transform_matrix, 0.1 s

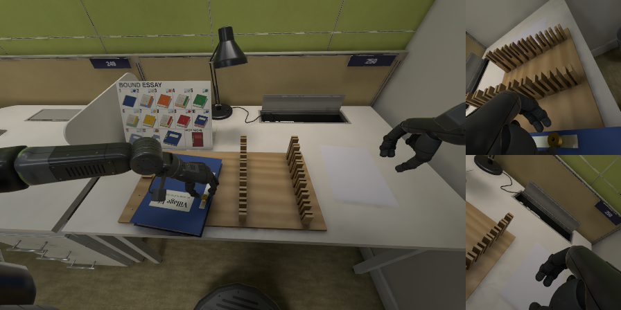R 466 -280 265, 0 0 -100, 99 17 0, 30, tips 15 25 124, 24 69 125, 7 69 126, -10 40 66, -21 39 59. L 393 187 79, 0 0 -100, -49 87 0, 28, tips 15 -25 124, 23 -68 126, 6 -68 126, -10 -40 66, -21 -39 60. Base. Head 13 40. Camera 130 19 559, 67 17 -72, 22 -98 -2
right matrix: -0.170 0.985 -0.003 0.466 0.985 0.170 0.003 -0.280 0.003 -0.002 -1.000 0.265; gripper: 0.030; thumb: 0.015 0.025 0.124; index: 0.024 0.069 0.125; middle: 0.007 0.069 0.126; ring: -0.010 0.040 0.066; little: -0.021 0.039 0.059
left matrix: -0.873 -0.487 0.000 0.393 -0.487 0.873 0.001 0.187 -0.001 0.001 -1.000 0.079; gripper: 0.028; thumb: 0.015 -0.025 0.124; index: 0.023 -0.068 0.126; middle: 0.006 -0.068 0.126; ring: -0.010 -0.040 0.066; little: -0.021 -0.039 0.060
base: 0.000 0.000 0.000
head: 0.222 0.694

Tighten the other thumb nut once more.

right matrix: -0.171 0.985 -0.003 0.466 0.985 0.171 0.003 -0.280 0.003 -0.002 -1.000 0.265; middle: 0.007 0.068 0.126; little: -0.021 0.039 0.060
left matrix: -0.867 -0.498 -0.003 0.392 -0.498 0.867 0.000 0.188 0.002 0.002 -1.000 0.078
head: 0.224 0.694
